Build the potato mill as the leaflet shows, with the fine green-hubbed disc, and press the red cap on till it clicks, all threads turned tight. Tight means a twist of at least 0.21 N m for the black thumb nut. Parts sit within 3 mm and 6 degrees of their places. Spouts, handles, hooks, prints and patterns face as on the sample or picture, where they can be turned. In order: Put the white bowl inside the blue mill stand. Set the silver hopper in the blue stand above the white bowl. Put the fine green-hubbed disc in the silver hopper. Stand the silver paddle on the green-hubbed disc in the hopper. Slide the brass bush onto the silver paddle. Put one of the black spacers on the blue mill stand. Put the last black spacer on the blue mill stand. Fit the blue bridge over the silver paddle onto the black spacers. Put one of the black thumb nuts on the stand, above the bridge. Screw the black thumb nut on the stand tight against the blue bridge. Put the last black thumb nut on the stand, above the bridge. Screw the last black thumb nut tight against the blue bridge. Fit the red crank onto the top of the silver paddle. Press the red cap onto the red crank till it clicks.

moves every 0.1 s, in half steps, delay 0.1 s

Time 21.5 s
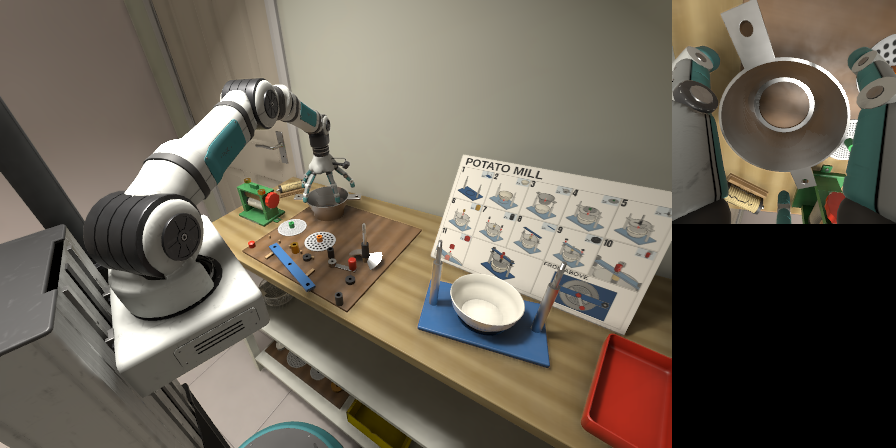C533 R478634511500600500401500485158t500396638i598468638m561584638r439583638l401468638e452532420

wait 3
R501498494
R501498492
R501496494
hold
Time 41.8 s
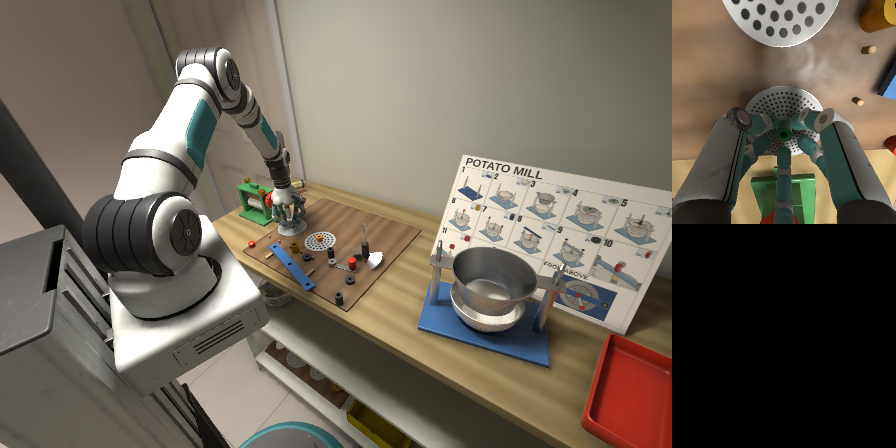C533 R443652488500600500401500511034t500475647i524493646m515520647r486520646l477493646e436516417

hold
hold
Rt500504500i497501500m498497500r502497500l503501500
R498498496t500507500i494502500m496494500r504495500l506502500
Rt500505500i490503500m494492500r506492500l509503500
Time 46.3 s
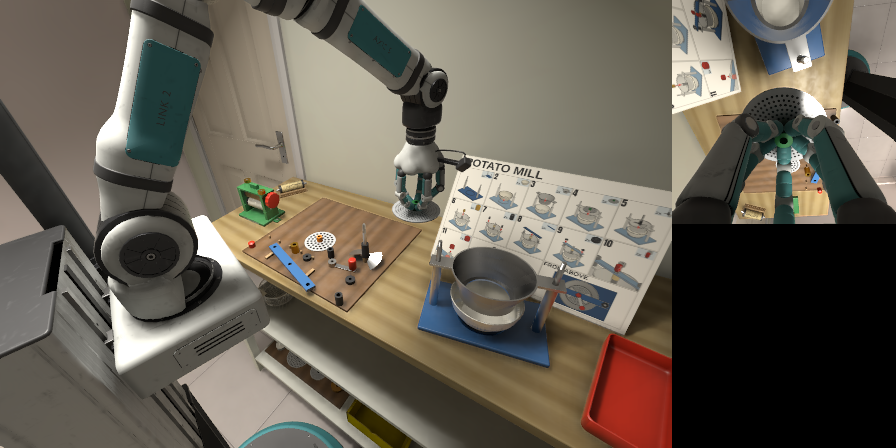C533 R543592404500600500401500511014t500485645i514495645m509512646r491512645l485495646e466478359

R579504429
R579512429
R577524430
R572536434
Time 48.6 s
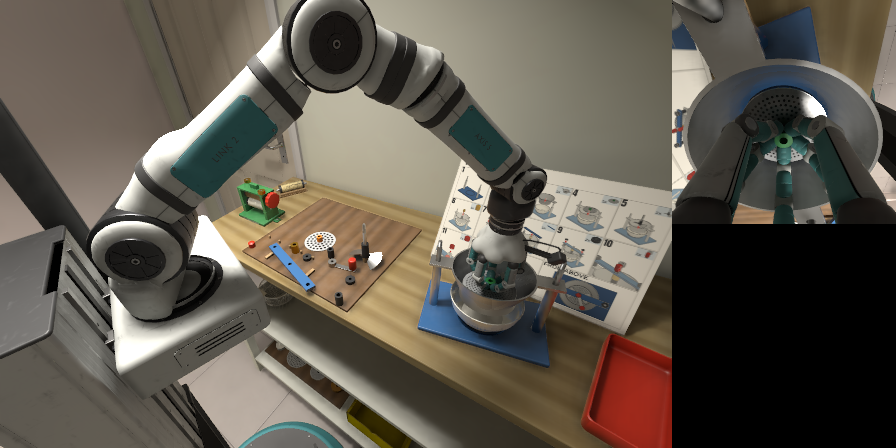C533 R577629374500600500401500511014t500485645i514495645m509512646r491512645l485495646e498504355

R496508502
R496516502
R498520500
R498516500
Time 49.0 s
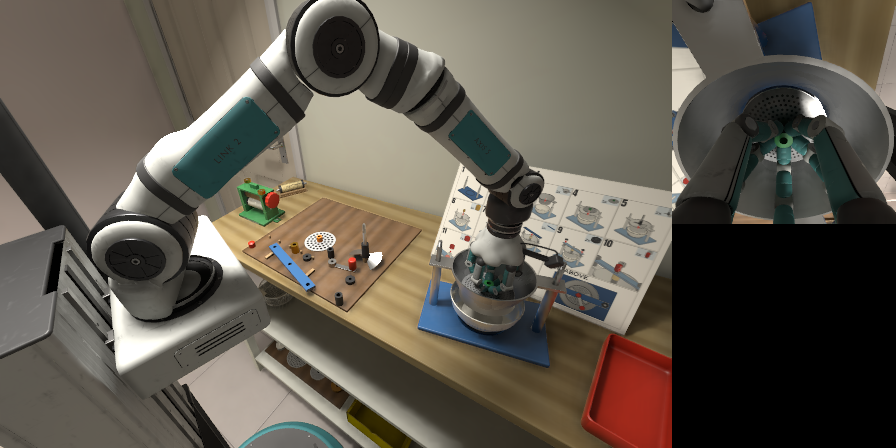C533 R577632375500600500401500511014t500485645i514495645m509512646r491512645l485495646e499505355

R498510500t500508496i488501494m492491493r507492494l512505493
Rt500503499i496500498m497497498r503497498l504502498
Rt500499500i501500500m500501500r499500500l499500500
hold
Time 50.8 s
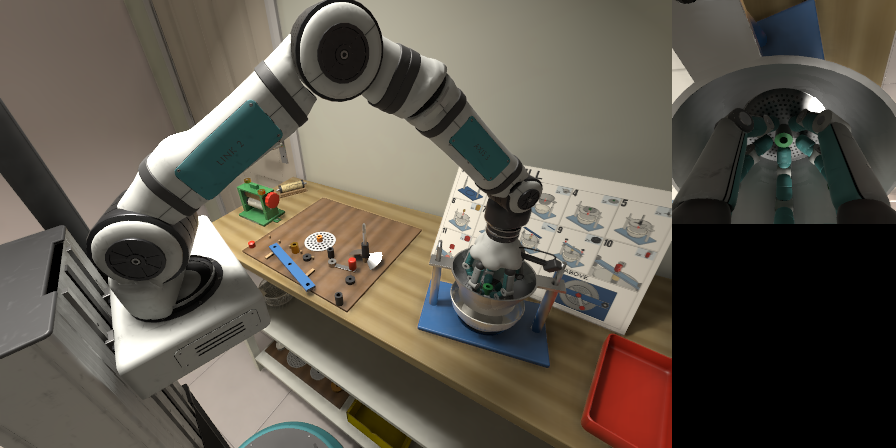C533 R577634375500600500401500511029t500477646i522493646m513518647r487518646l478493647e500506355

R496440500
R496416502500502500500t500498500i502499500m501501500r498502500l498499500
R489402507t500497500i503499500m502503500r498503500l497499500
R480400516500502500500
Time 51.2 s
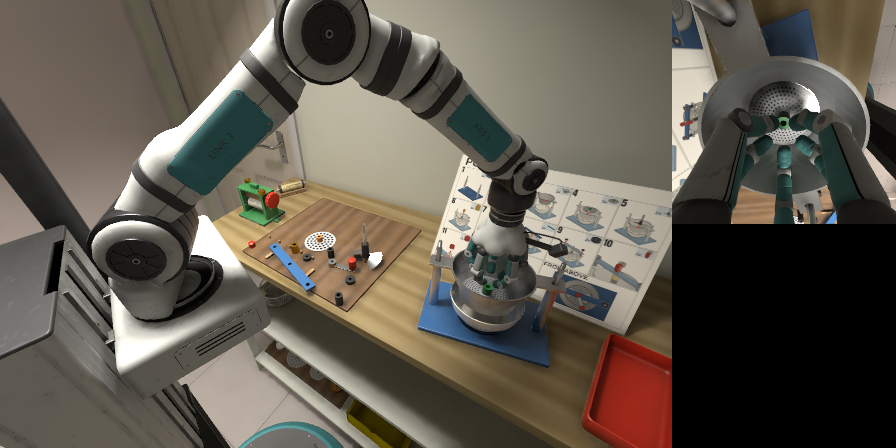C533 R577622375500600500401500512030t500477646i522493646m513519647r487518646l478493647e495500354

R466406528500504500500m501502500
R453416539500504502500
R440432547500504502500
R433448557500504500500
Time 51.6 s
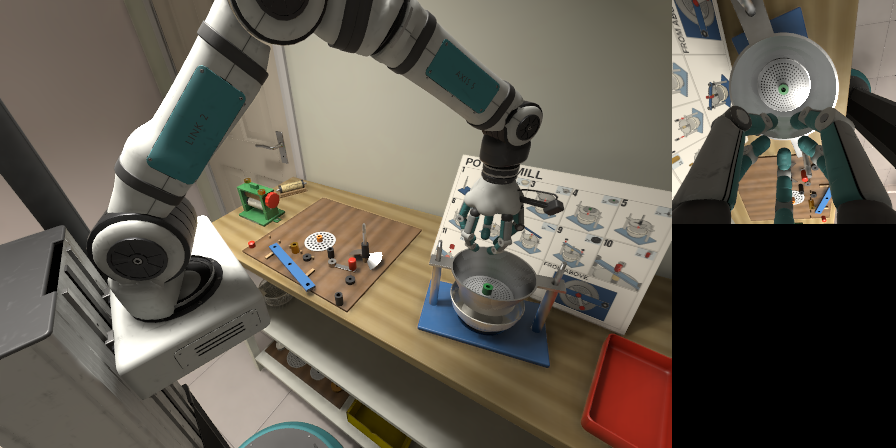C533 R570601381500600500401500514035t500474646i525492646m515521647r485521646l476492647e484489355

R426464562500504500500
R422476565500506502500
R422488567
R422498567502504502500
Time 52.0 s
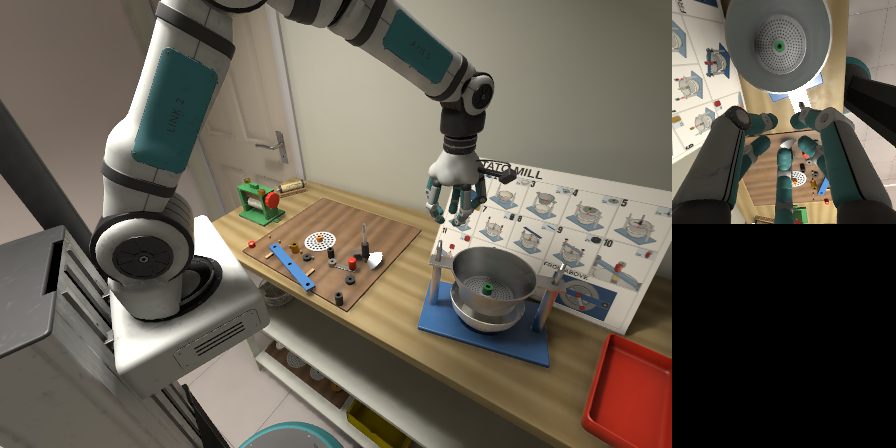C533 R554593395501600500402501518036t500474646i525492646m515521647r485521646l476492647e472481358

R422506565502506500500
R422512565
R422520563500504500500
R424526564500506502500
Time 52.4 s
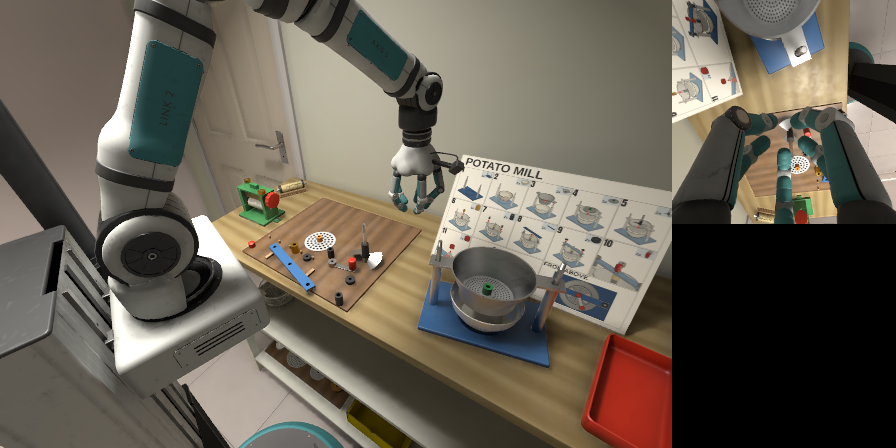C533 R537594410501600500402501521036t500474646i525492646m515521647r485521646l476492647e464478361

R426532562502506502500
R429538560502504500500
R431546556502504500500
R438552551502504500500
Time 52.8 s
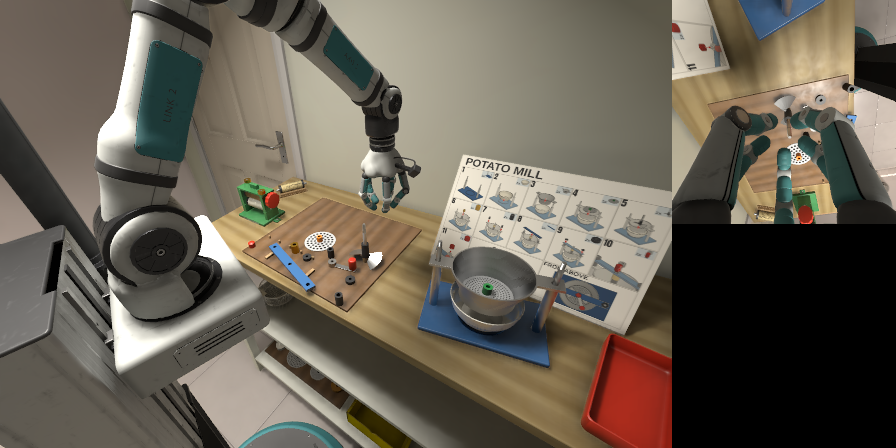C533 R521602424500600500403501525036t500474646i525492646m515521647r485521646l476492647e461479368

R453556537502504500500
R469552523502504500500
R485540508
R496524500
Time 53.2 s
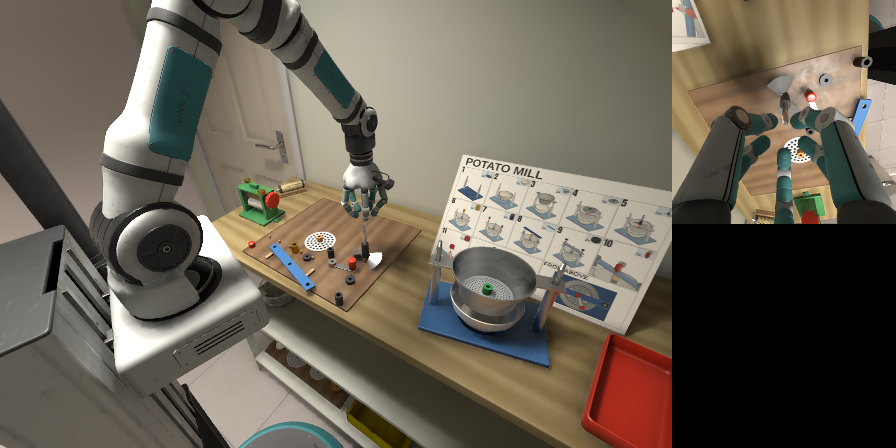C533 R510614434501600500404500528036t500474646i525492646m515521647r485521646l476492647e461483376

R500510496
hold
hold
hold
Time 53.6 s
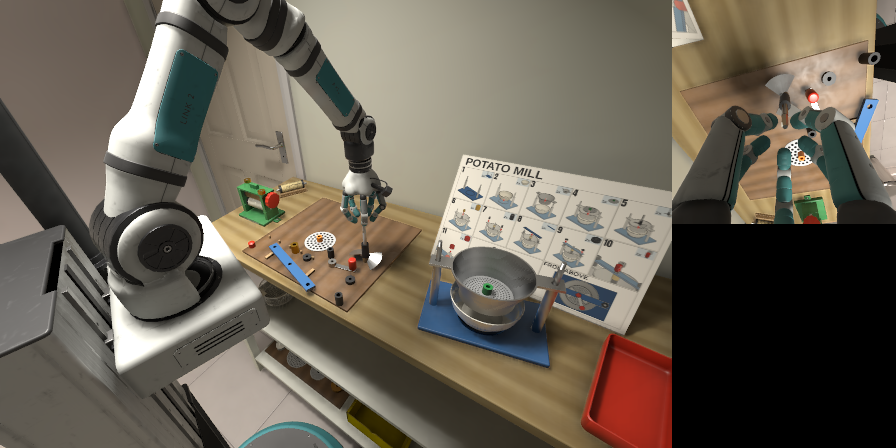C533 R510618434500600500404500528036t500474646i525492646m515521647r485521646l476492647e462484377

hold
hold
R500498496
hold
R500498496
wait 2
R499508494
R499522492
R501540494
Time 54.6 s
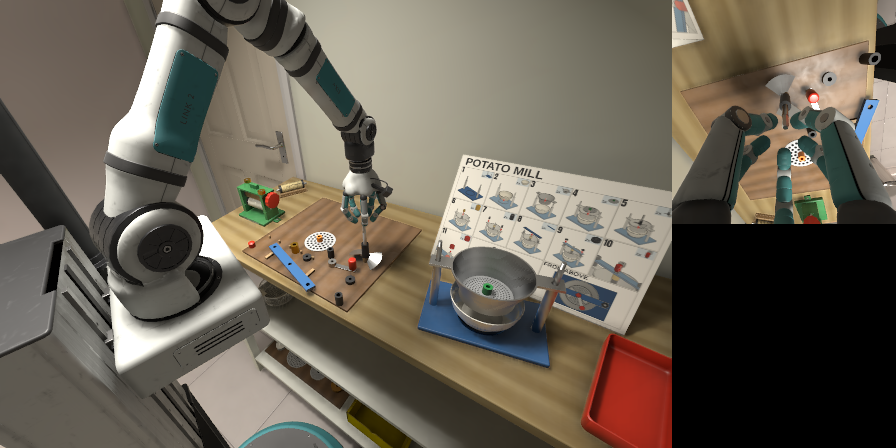C533 R510618434500600501404500528036t500474646i525492646m515521647r485521646l476492647e462484378

R500554496
R498562496
R498564496500500500500
R500560498
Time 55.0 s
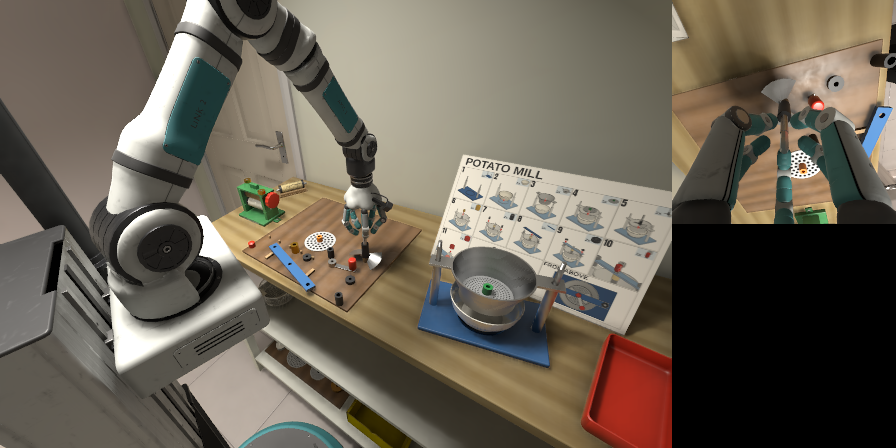C533 R510630433500600500404500528036t500474646i525492646m515521647r485521646l476492647e467490382

R500552498
R498538496
R498522496
R498508496
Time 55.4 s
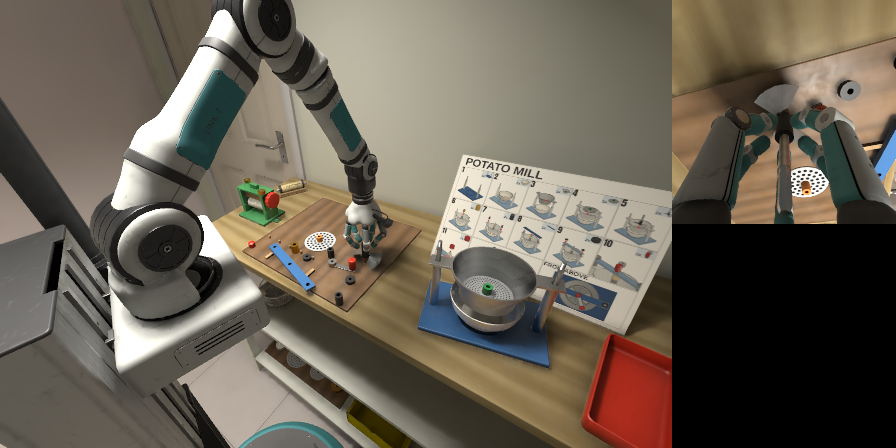C533 R510642434500600500404500528036t500474646i525492646m515521647r485521646l476492647e471496388

hold
hold
R500498498t500502500i499500500m499498500r500499500l502501500
Rt500505500i495502500m497495500r502496500l505502500
Rt500508500i492503500m495493500r504494500
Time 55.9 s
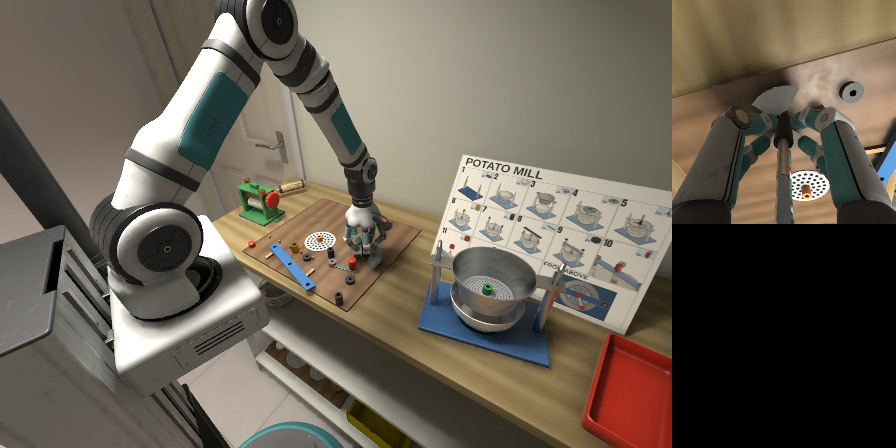C533 R510643434500600500404500528035t500475646i525492646m515521647r485521646l476492647e472497388

Rt500505500i491503500m497495500r506492500l506501500
Rt500505500i495502500m497495500r503496500l506501500
Rt500504500i496501500m498497500r503496500l505501500
Rt500504498i494502497m496494497r503496497l506502497
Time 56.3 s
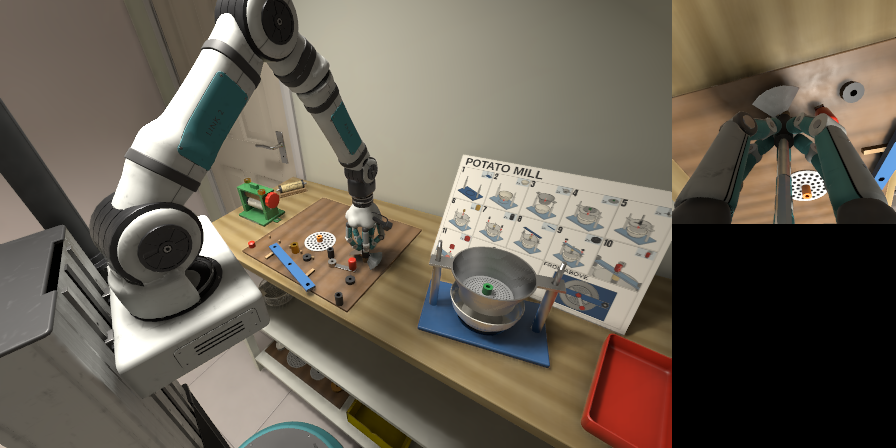C533 R510643434500600500404500528021t500481647i517494647m511515647r489515647l482494647e472497388

Rt500508495i487504492m492489492r508490492l512504492
Rt500512492i483506488m489485488r511486489l517506488
hold
Rt500511494i485505490r510487491l516505490
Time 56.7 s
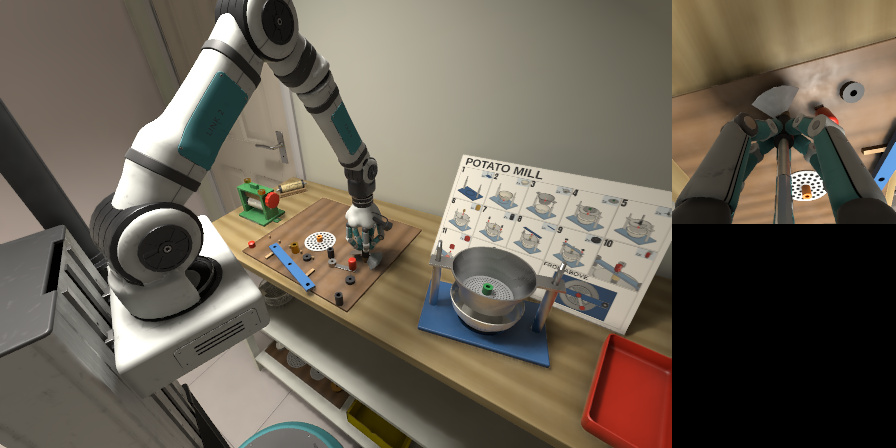C533 R510643434500600500404500528018t500483646i515495646m510513646r490514646l484495646e472497388

Rm490486490
hold
R500496496
R500488496
R498474496
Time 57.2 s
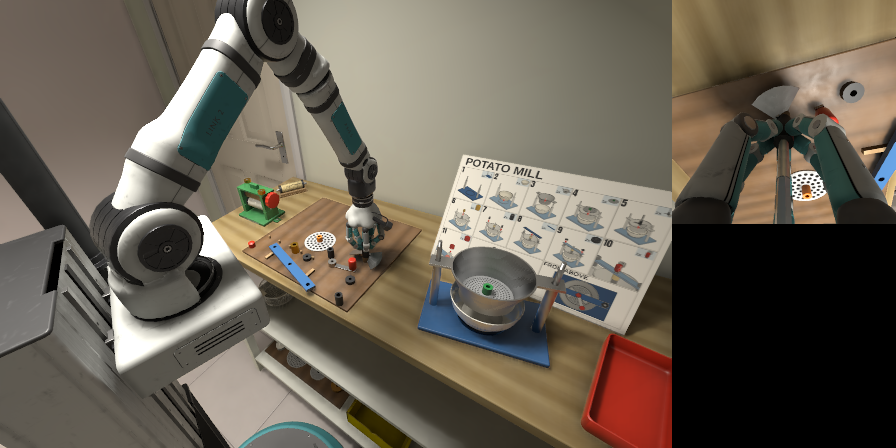C533 R510643433500600500404500528017t500484646i515495645m510513646r490513646l484495646e472497388

R498450498
R500428496
R505410493
R512400487500498500500
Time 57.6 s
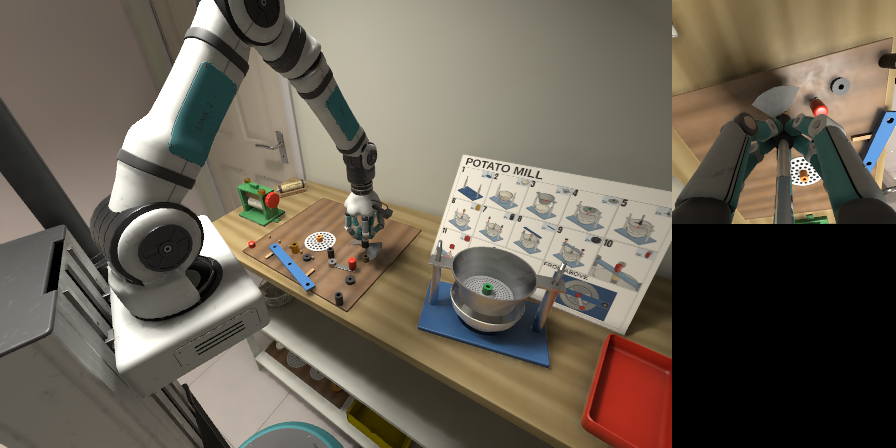C533 R510631433500600500404500528017t500484646i515495645m510513646r490513646l484495646e468491384

R525402477500496502500
R536408464500494502500
R548416455500494500500
R554422450498494500500
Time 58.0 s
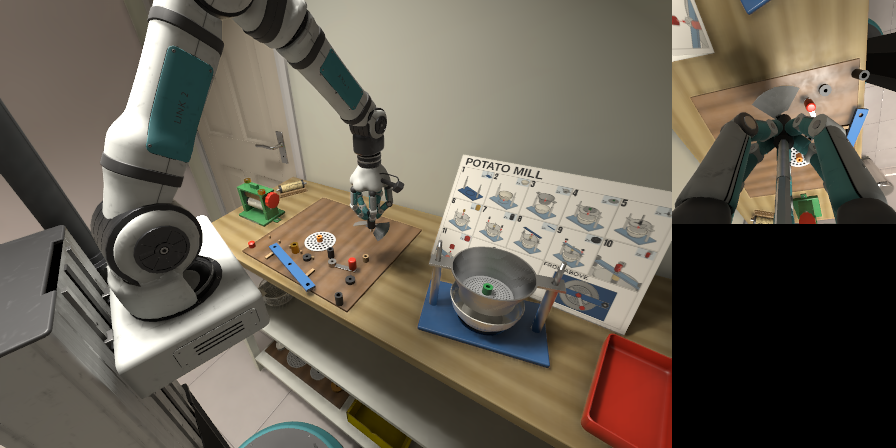C533 R516610428500600501403500525017t500484646i515495645m510513646r490513646l484495646e462482373

R559428446498494500500i485506491
R561434445500494500500
R563438441500494500500
R565442439500494500500
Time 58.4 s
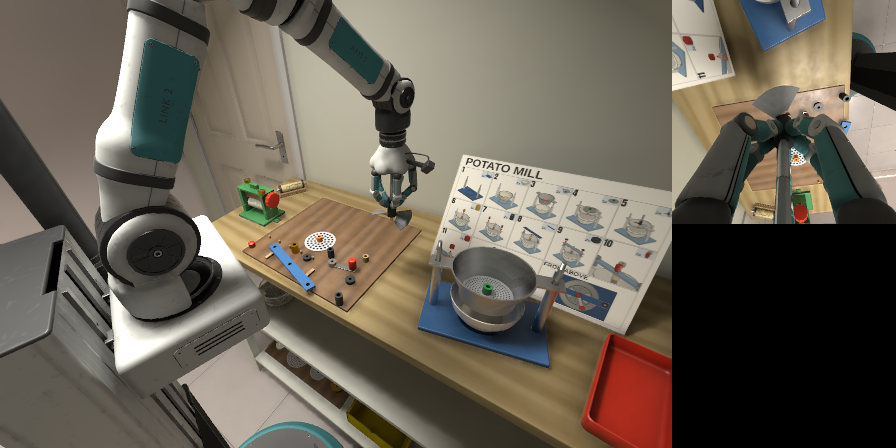C533 R530595416500600500402500521017t500484646i515495645m510513646r490513646l484495646e461478364

R568448437500494500500
R570454436498494500500
R574462432498494498500
R575470430500494498500
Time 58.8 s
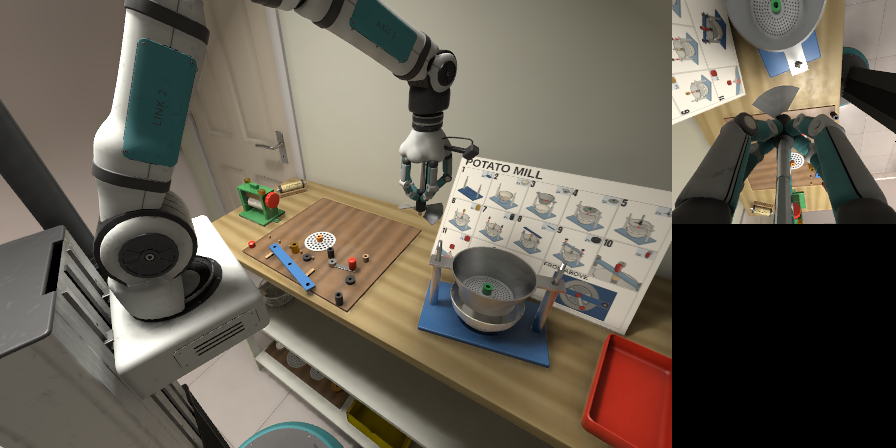C533 R545584403500600500401500516017t500484646i515495645m510513646r490513646l484495646e464477358

R575482430500492500500
R577496430500492500500
R576514432500494500500
R570532436498494500500
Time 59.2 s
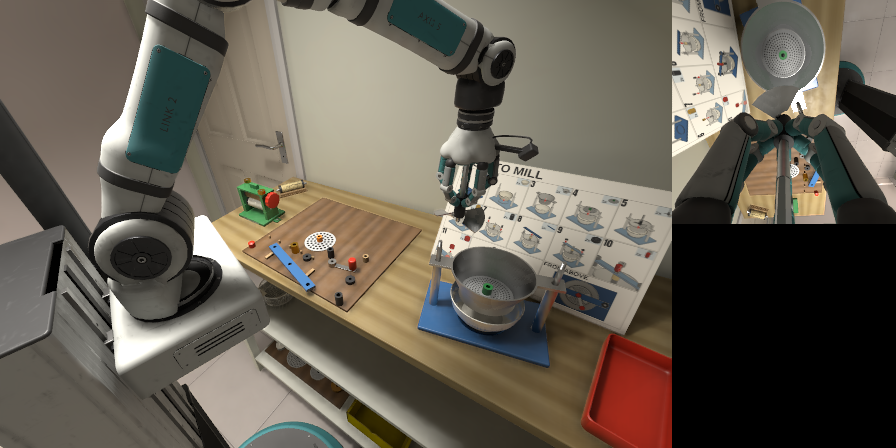C533 R560581390499600500401499511017t500484646i515495645m510513646r490513646l484495646e472481355

R559554444498492498500
R548574453500494498500
R532588467500496498500
R521590478500496498500
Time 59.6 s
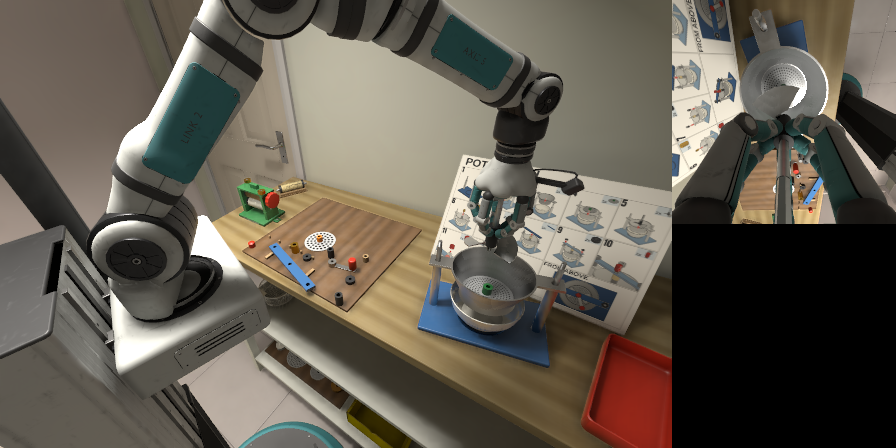C533 R575596377499600500400499506017t500484646i515495645m510513646r490513646l484495646e485489353

R509582489
R501568494
R496546498
R496526500
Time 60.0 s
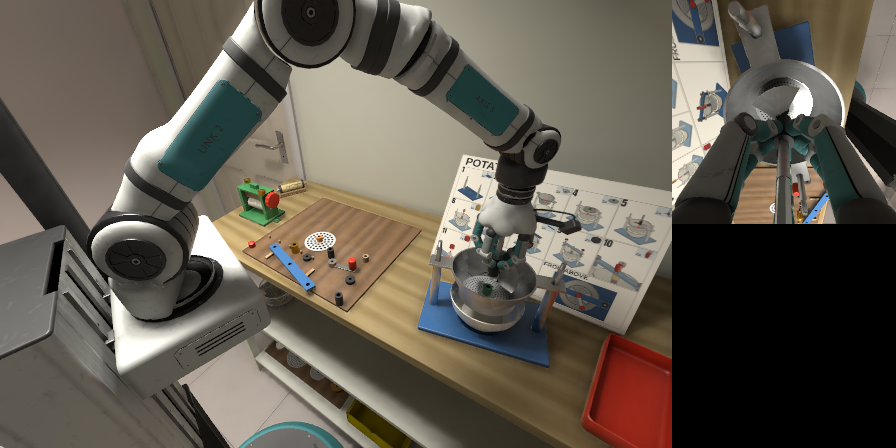C533 R577613374499600500400499505017t500484646i515495645m510513646r490513646l484495646e493496353

R498510500
Rt500511494i486506492m489486490l516504491
hold
hold
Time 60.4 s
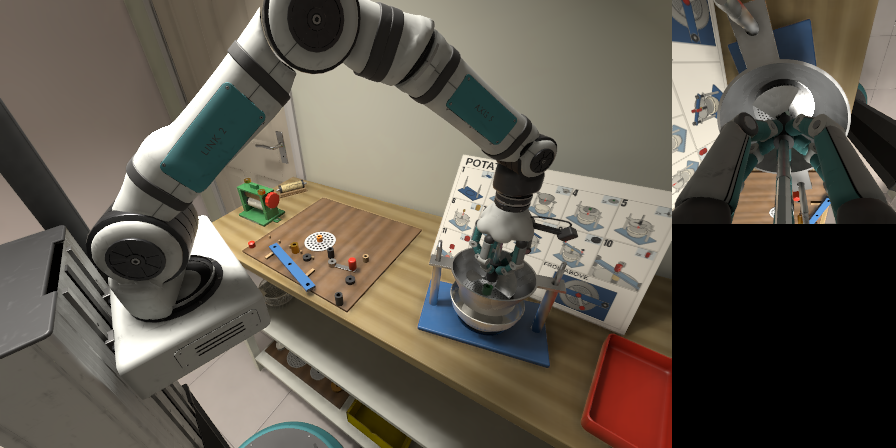C533 R577616374500600500400500505017t500484646i516495646m510513646r490513646l484495646e494498354

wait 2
R496496500
hold
R496498500
hold
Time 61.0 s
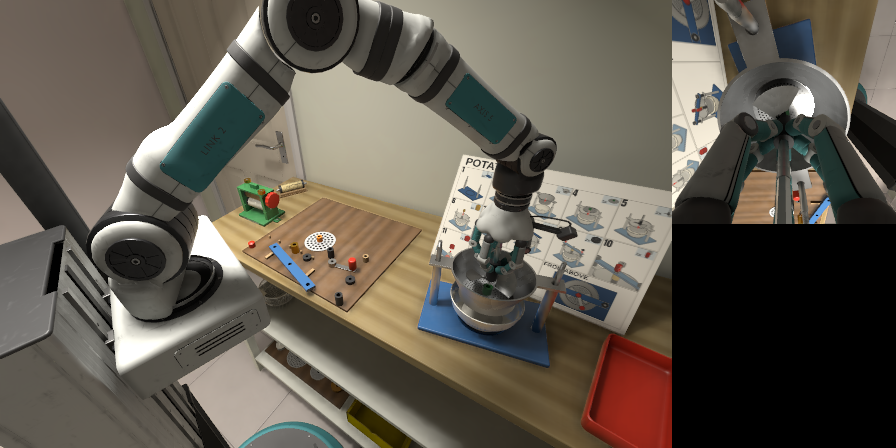C533 R577616375500600500400500505017t500484646i516495646m510514646r490513646l484495646e494498354

hold
R500504500500498500500
R500512500
R498516500
R498514500
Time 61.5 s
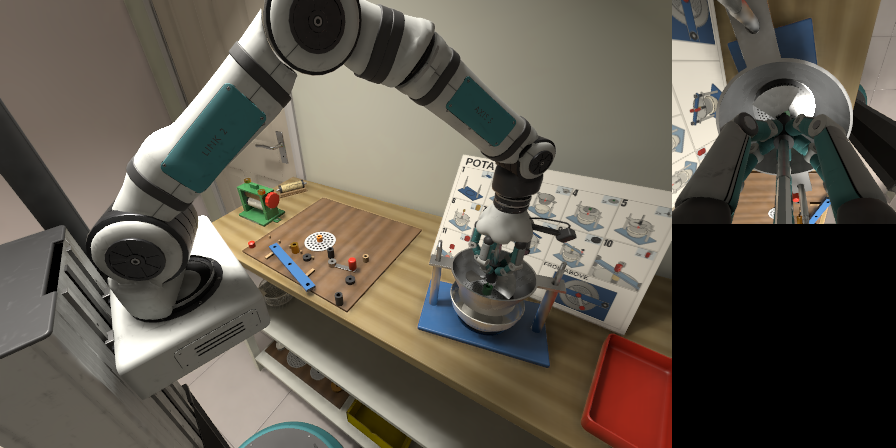C533 R577617375500600500400500504017t500484646i516495646m510514646r490513646l484495646e494499354

R498508500
hold
hold
R496502498
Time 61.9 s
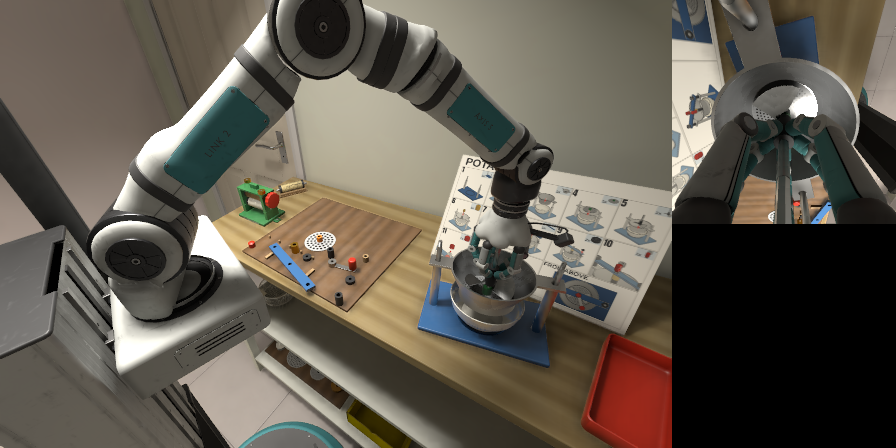C533 R577620375500600500400500504017t500484646i516495646m510514646r490513646l484495646e495500354

R496508498
R498512498
R498510498t500509496i489505494m492489493r507491494l512504494
R498506498t500503499i496502498m497496498r503497498l504501498
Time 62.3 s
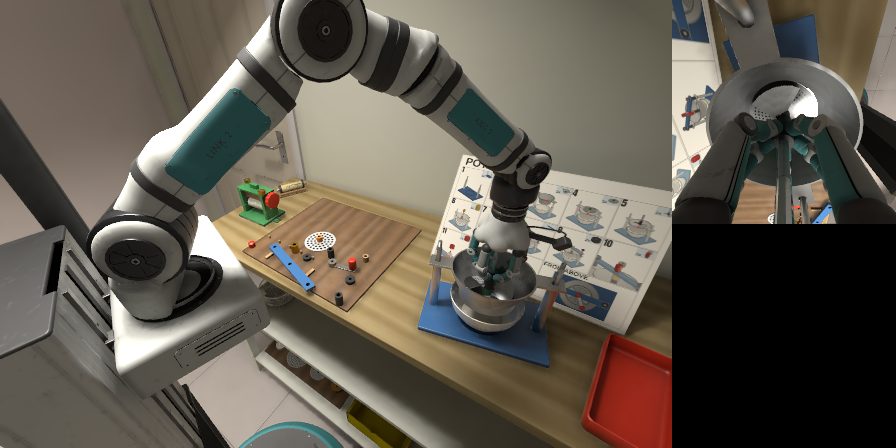C533 R577622375500600500400500504017t500484646i516495646m510514646r490513646l484495646e496501354

Rt500499500i501500500m500501500r500501500l499500500
hold
R498500498i501500500m500500499r500501500
Rt500499500i501500500m501500500l500500499
Rt500497500i503499500m502502500r498502500l498499500
Rt500495499i504499499m503504499r497503499l496498499
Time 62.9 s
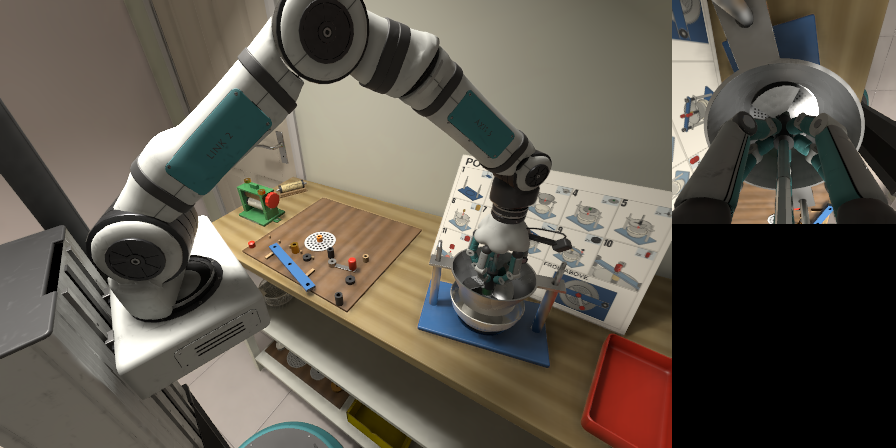C533 R577622375500600500400500504021t500482646i517495646m511515646r489516646l482494646e496501354

Ri503499500m502503500l496498500
Rt500498500i503499500m502503500r498502500l497499500
Rt500499501r499502501
Rt500499501i502499501
